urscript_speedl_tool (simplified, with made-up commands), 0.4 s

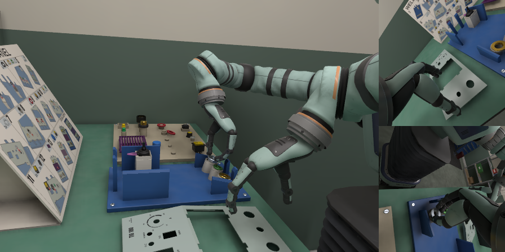R 76 250 607, -25 97 -7, 70 13 -70, 17, tips 13 25 104, 20 54 105, 6 54 105. L 128 235 386, 0 100 0, 97 0 24, 81, tips 13 9 103, 18 -88 104, 3 -89 105. Base. Camera 294, 2 29 96, 100 -7 0

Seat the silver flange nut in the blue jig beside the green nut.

right: speedl(in_tool([0.000, 0.000, 0.000, 0.00, 0.00, 0.00]), a=5)
right: rq_move(228)
right: set_thumb([0.000, 0.020, -0.005])
right: set_index([-0.002, -0.006, -0.004])
right: set_middle([-0.001, -0.018, -0.008])
left: speedl(in_tool([0.000, 0.000, 0.000, 0.00, 0.00, 0.00]), a=5)
left: rq_move(0)
left: set_thumb([0.000, 0.000, 0.000])
left: set_index([0.000, 0.000, 0.000])
left: set_middle([0.000, 0.000, 0.000])
set_base([0.000, 0.000, 0.000])
